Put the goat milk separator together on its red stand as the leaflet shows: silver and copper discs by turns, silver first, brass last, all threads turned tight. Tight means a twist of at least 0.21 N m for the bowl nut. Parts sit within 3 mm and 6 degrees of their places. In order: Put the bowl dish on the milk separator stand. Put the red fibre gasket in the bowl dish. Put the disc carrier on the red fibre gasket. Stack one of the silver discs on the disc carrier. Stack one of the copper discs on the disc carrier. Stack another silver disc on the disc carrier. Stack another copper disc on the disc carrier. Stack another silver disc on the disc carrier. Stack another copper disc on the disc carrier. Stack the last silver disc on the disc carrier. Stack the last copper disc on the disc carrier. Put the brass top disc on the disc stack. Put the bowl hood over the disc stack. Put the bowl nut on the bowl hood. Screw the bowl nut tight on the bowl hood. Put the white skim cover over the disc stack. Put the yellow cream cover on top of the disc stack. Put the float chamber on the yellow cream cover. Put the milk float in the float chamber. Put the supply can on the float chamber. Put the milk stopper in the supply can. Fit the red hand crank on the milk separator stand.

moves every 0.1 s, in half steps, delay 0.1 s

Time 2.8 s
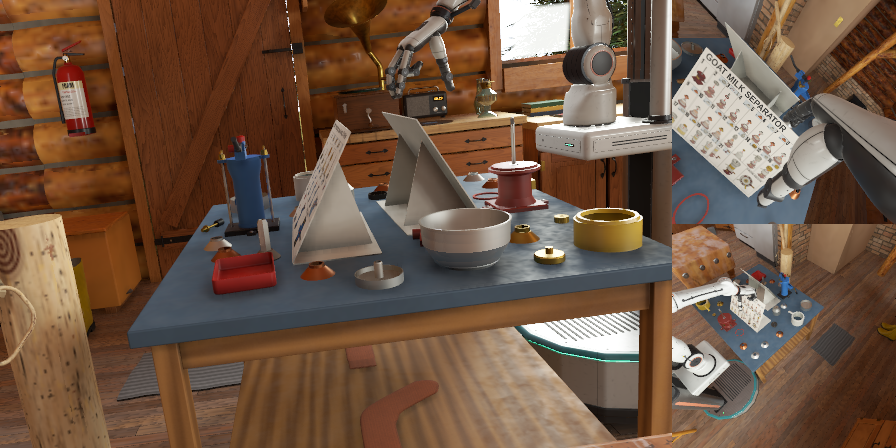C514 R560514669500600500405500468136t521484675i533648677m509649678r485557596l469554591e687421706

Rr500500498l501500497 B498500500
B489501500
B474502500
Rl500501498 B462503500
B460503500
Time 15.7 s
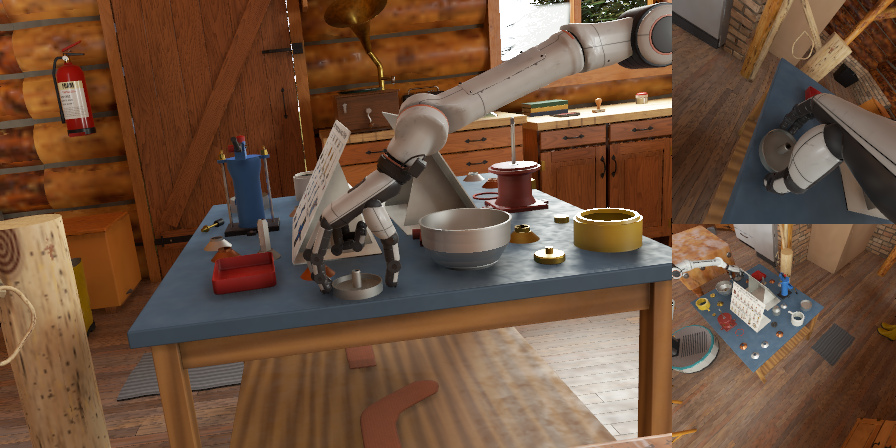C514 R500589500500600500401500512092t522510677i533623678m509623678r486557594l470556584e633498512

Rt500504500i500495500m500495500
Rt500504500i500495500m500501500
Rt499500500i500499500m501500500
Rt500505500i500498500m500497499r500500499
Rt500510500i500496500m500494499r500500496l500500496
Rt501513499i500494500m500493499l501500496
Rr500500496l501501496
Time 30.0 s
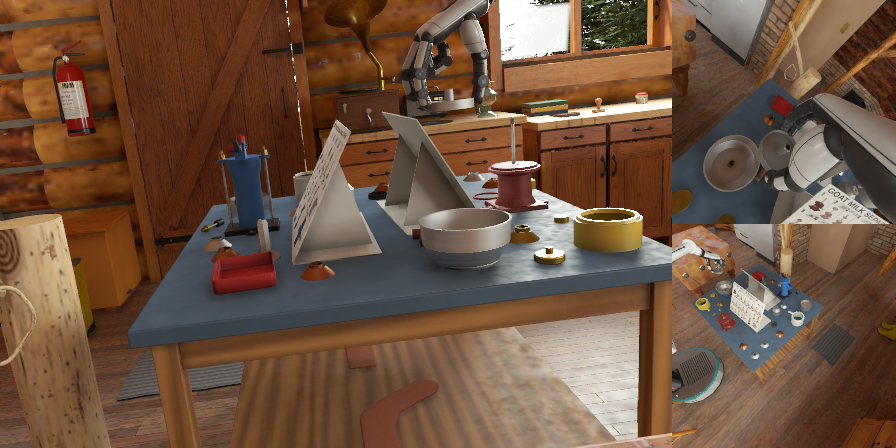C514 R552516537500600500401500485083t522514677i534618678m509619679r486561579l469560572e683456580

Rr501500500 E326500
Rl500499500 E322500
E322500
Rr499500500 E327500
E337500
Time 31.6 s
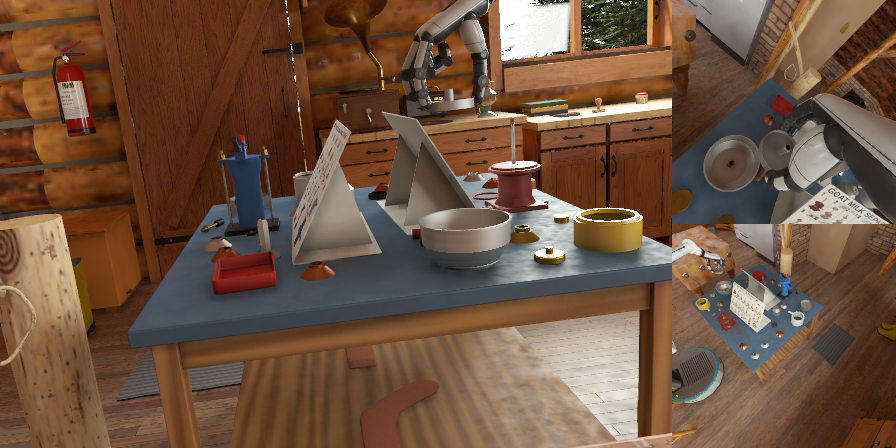C514 R552516537500600500401500485083t522514677i534618678m509619679r486561579l468559572e683456580

hold
R504508498500502500500
R506518496500504500500
R508522494500506500500
R508516496
R504508498500502500500
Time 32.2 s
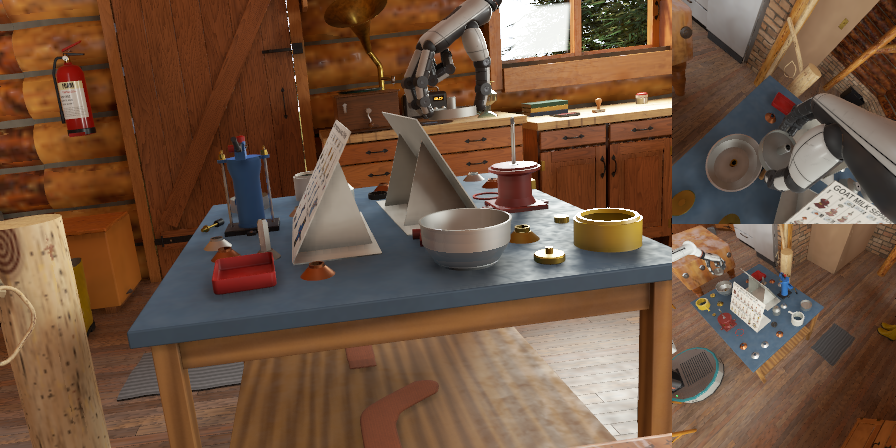C514 R553520536500600500401500489083t522514677i534618678m509619679r486561579l468559572e684456579

R502502502500502500500
hold
R504496502
hold
B503495503
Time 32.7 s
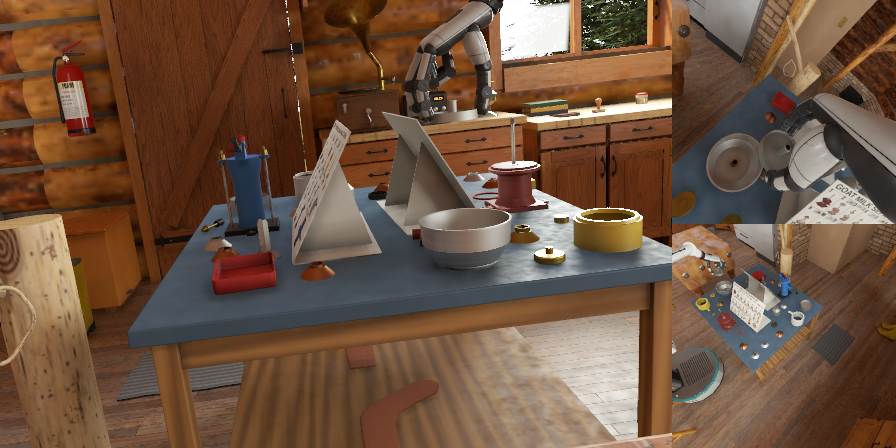C514 R553521536500600500401500490083t522514677i534618678m509619679r486561579l468559572e684456579

B509485509
B516474516
B523465522
B528458527
B531453530
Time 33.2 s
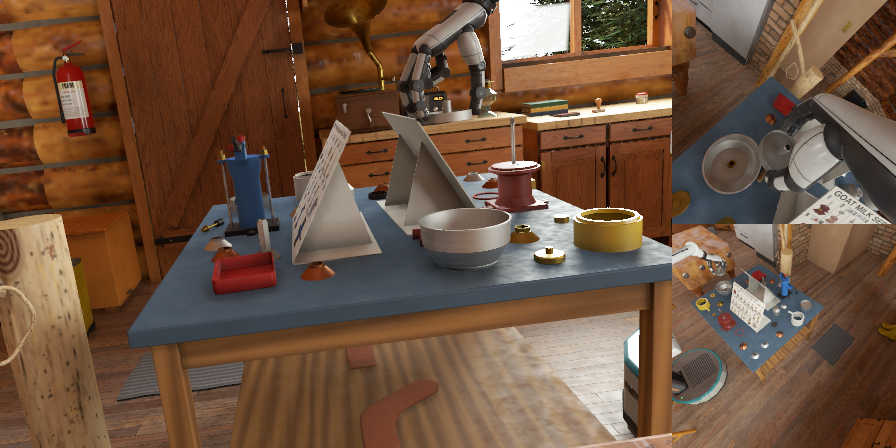C514 R550521537500600500401500483083t522514677i534618678m509619679r486561579l468559572e676456590

B533449533
Rt499513499 B535447535
B535447534
B533450532
B529456528
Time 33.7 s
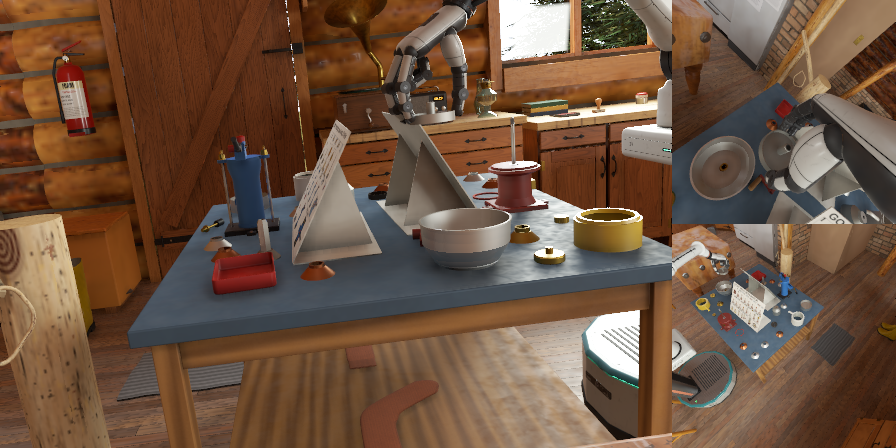C514 R542521540501600500404501471083t521514677i534618678m509619679r486561579l468559572e662456608

B525462524
B519470519
B513480514
B506490507
B500496502
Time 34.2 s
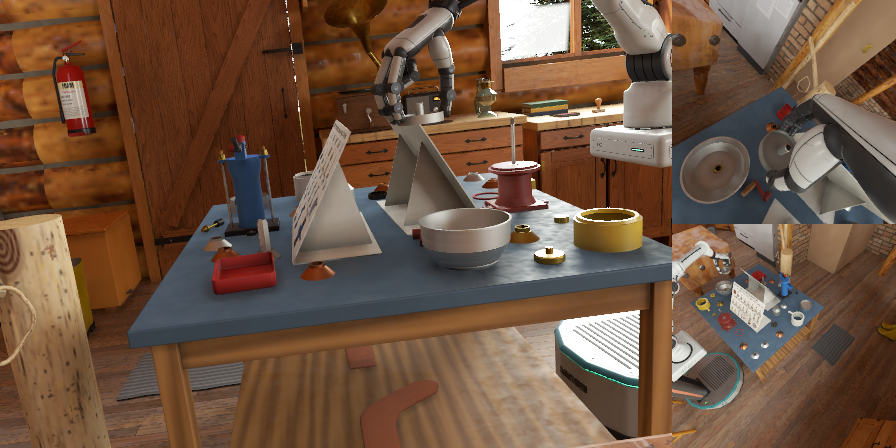C514 R538521541501600500407501464083t521514677i534618678m509619679r486561579l468559572e653456616

B497495503
Rt502513499m500493498 B496490506
B494483509
B492478512
B490474514
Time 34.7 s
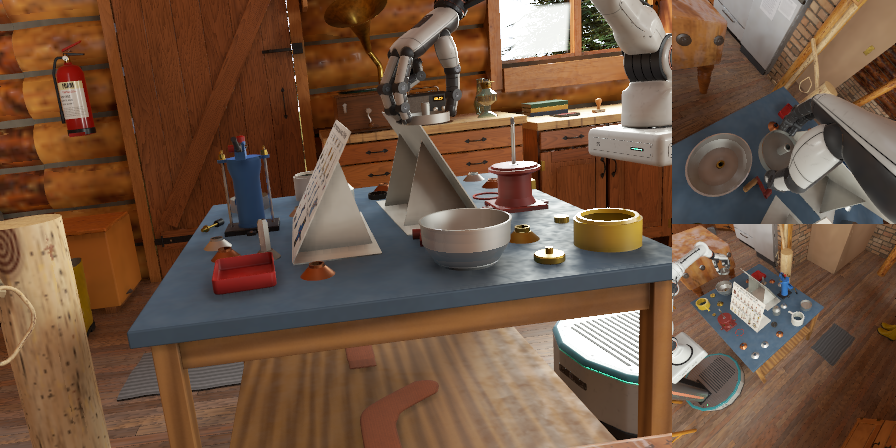C514 R543521543501600500408501462083t522514676i534618678m509619678r486561579l468559572e656456621

B488469517
B486464520
B485459523
B483455525
B482452526
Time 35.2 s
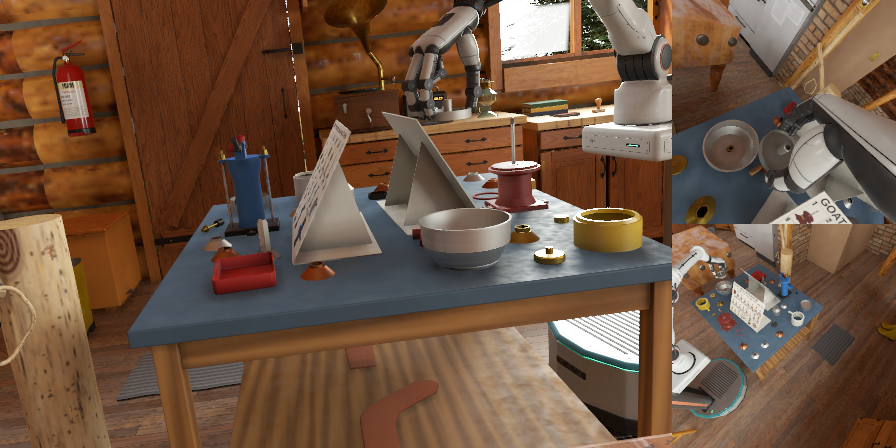C514 R555521549501600500410501456083t522514676i534618678m509619678r486561579l468559572e661456633

B481448529
B480445531
B479441533
B478438534
B477436535
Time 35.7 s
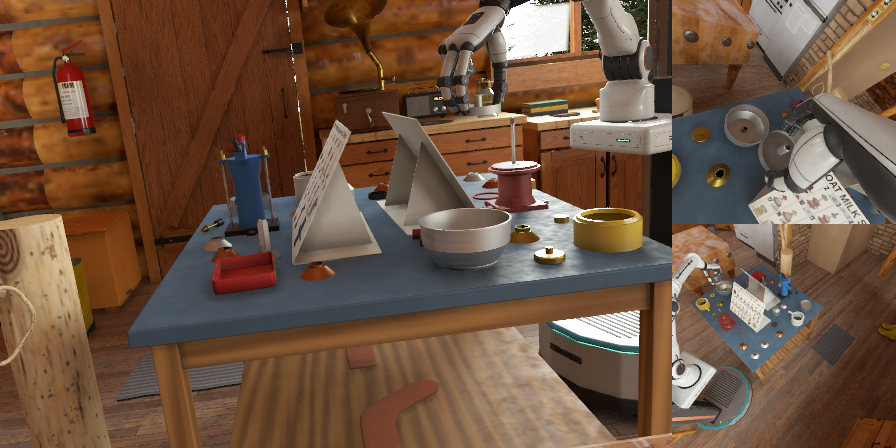C514 R573521562500600500416501445083t522514676i534618678m509619678r486561579l468559572e669456657

B476435536
B476433537
B476432537
B475430539
B475430539
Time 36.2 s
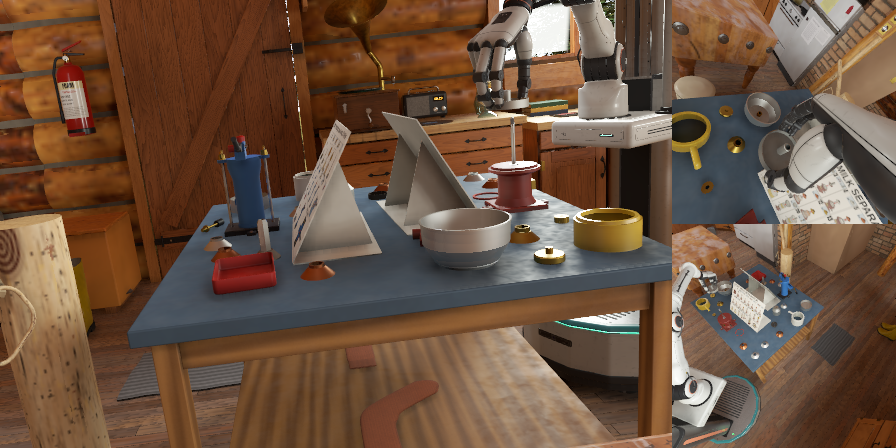C514 R596521582501600500426501433083t522514676i534618678m509619678r486561579l468559572e675456694

B476432538
B476432538
B476433537
B476434536
Rt499513499 B477435536
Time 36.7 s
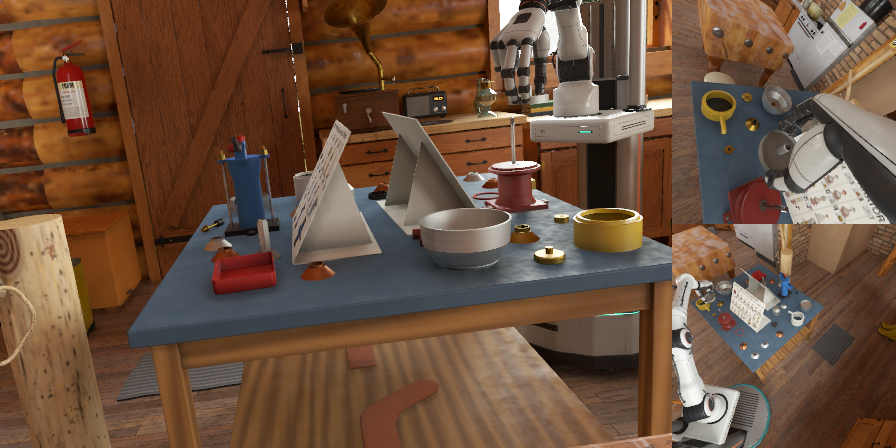C514 R613521603500600500436500423083t522514676i534618678m509619678r486561579l468559572e676456725

B477438535
B478440533
B480444531
B481447530
B482451527
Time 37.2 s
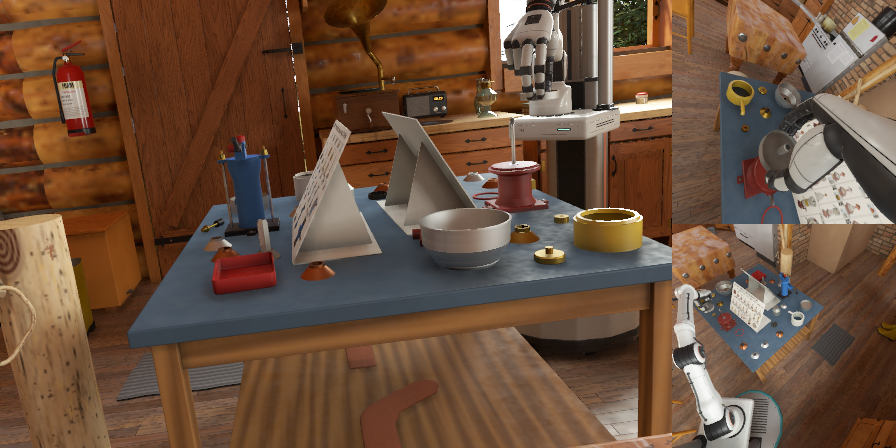C514 R625521623500600500446500416083t521514676i534617678m509619678r486561579l468559572e673456752

Rt501513500m500494500 B483454525
B484459523
B486463521
B488467518
B490473515
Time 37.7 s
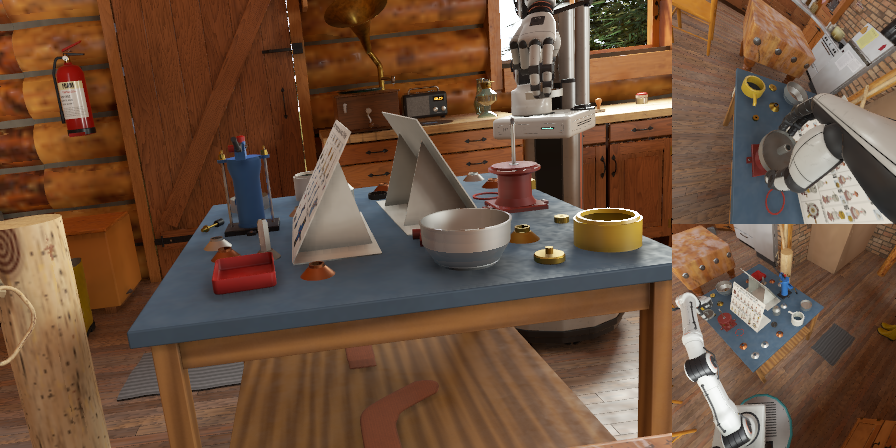C514 R632521638500600500453500412083t521514677i534617678m509619678r486561579l468559572e669456770

B491477513
B493483510
B495488506
B497493504
B500496502
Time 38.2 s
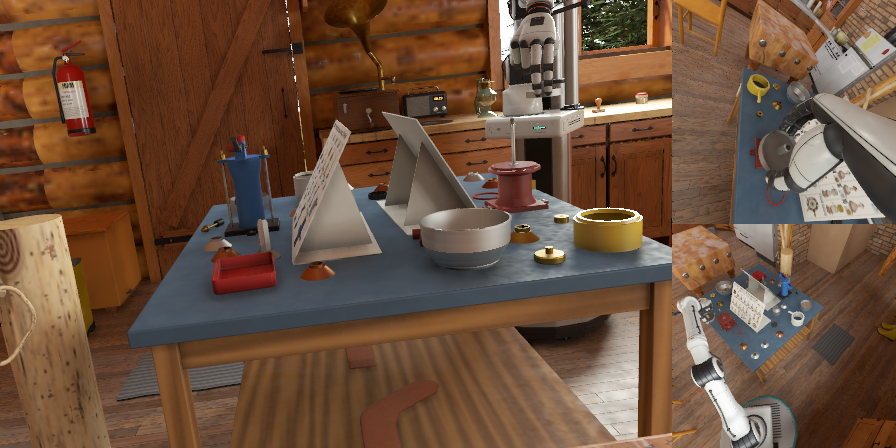C514 R635521644500600500456500410083t521514677i534617678m509619678r486561579l468559572e667456777

B505494504
B511486508
Rt502513499 B517477512
B523469516
B529462521
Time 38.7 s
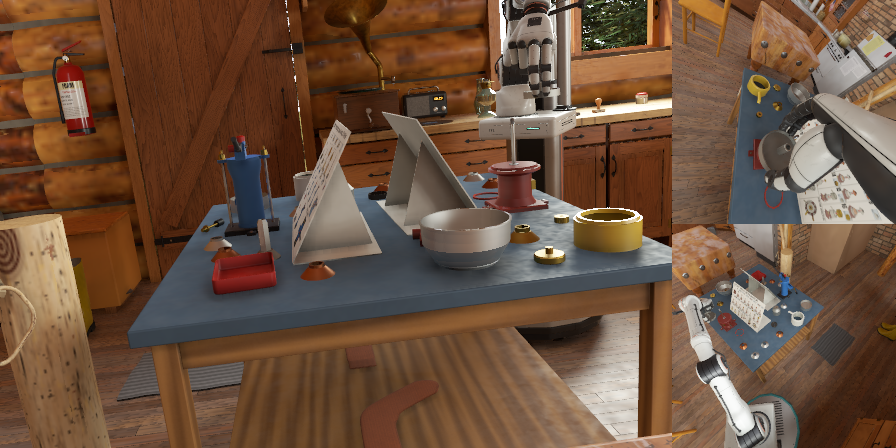C514 R632521642500600500459500409083t522514677i534618678m509619678r486561579l468559572e661456777

B533457524
B536452527
B539449529
B540448529
B540448529
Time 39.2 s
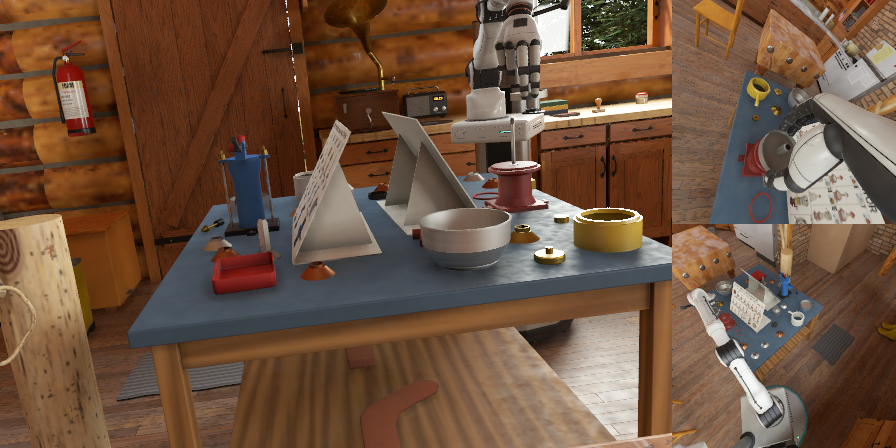C514 R620521635500600500469500405083t522514677i534618678m509619678r486561579l468559572e633456772

B539449529
B537451527
B535454526
B532459523
B527465520
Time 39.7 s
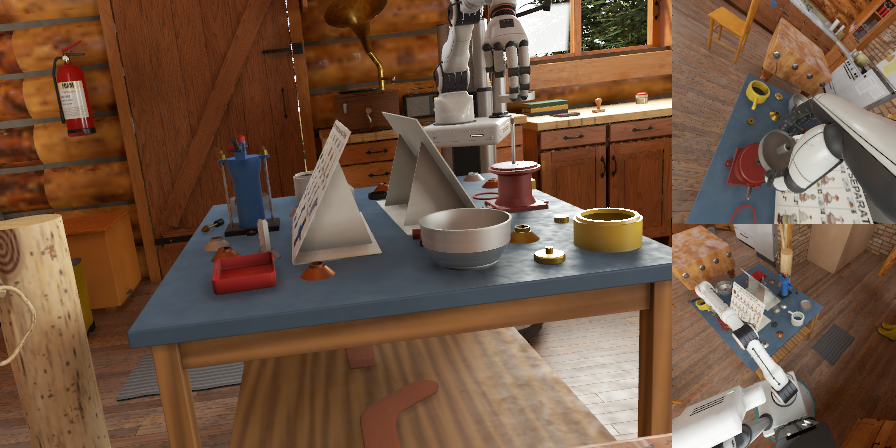C514 R610521628500600500479501402083t522514677i534618678m509619678r486561579l468559572e609456765

B520472515
B514480511
B508489507
Rt499513500
hold
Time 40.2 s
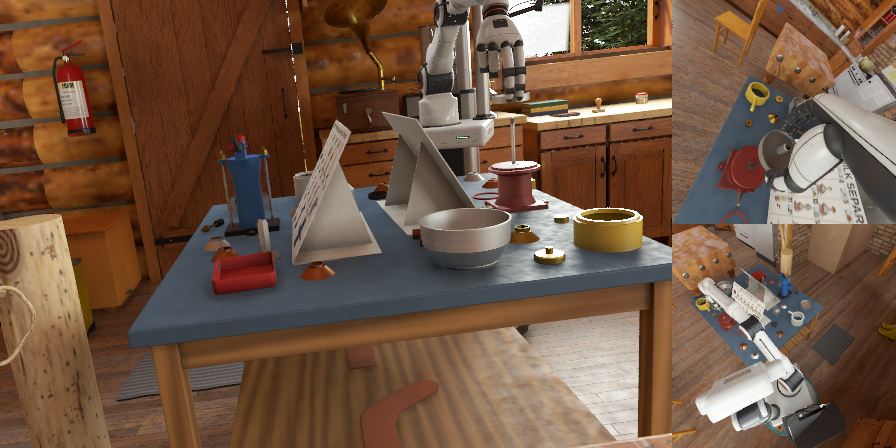C514 R607521625500600501483501401083t522514677i534618678m509619678r486561579l468559572e601456763

hold
hold
hold
hold
hold
R501508502500502500500
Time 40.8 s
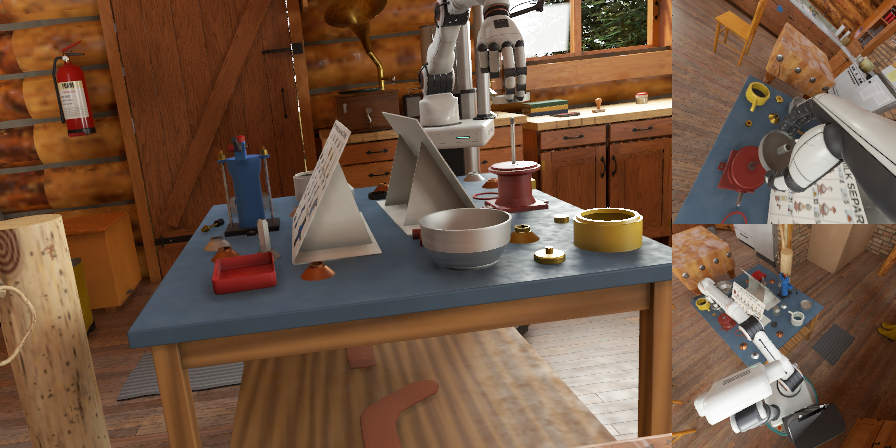C514 R608521625500600500483501401083t521514677i534617678m509619678r486561579l468559572e601456763

R501520502500504500500t501513499
R503524503500504500500
R503516503
R501508504
R499504502
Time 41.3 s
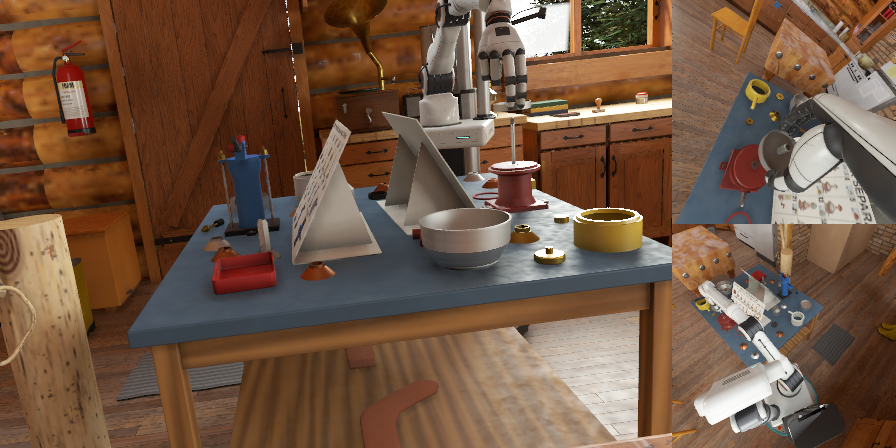C514 R608526625500600501480501402083t521514677i534618678m509619678r486561579l468559572e602456762

R499500502
R499498502500502500500
hold
R501498502
hold
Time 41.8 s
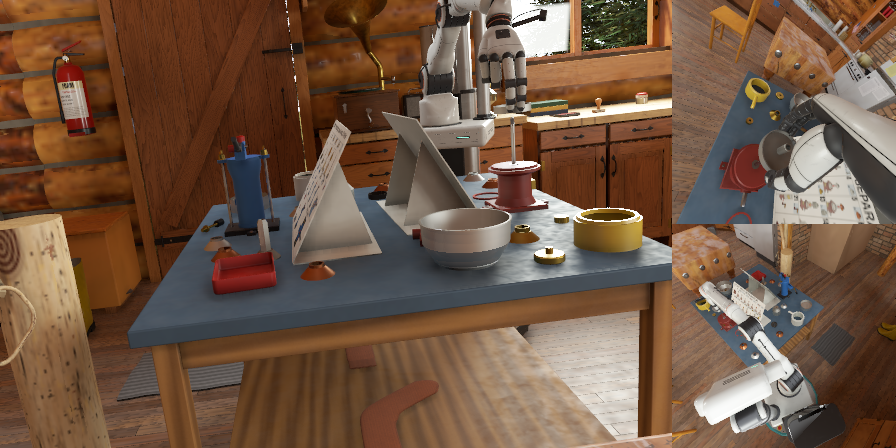C514 R608527625500600501479501402083t521514677i534618678m509619678r486561579l468559572e602457762

hold
hold
R500504508499500502500
R501514512499500504500
R501520510499500504500
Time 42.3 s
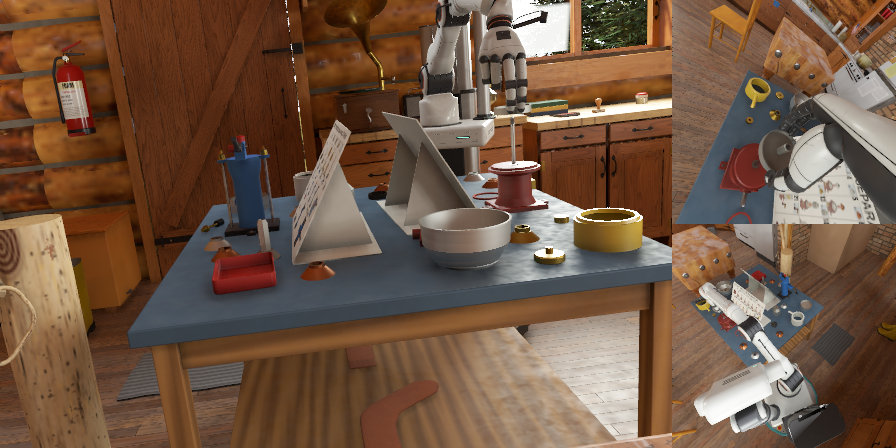C514 R608529626499600500480500402083t521514677i534618678m509619678r486561579l468559572e603456763

R499518504
R499510502
Rt502513499i499493499
hold
hold
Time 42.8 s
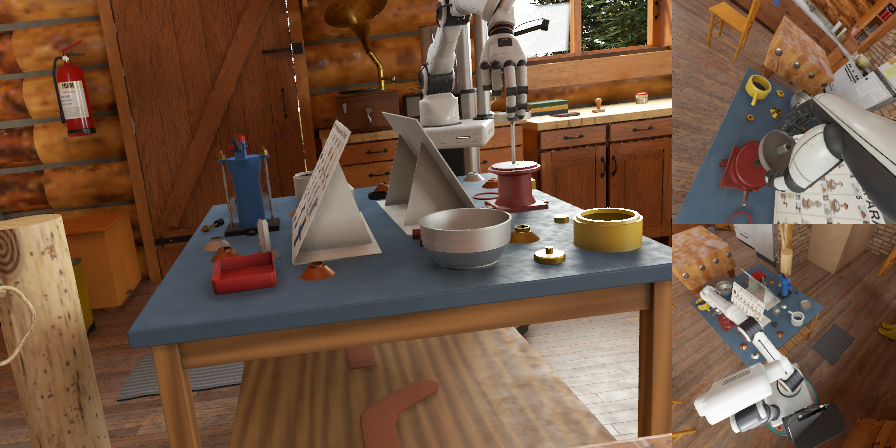C514 R608532626497600500480500402083t522514677i533618678m509619678r486561579l468559572e603456763

hold
R499518502
R499544502
R499570502
R499580502
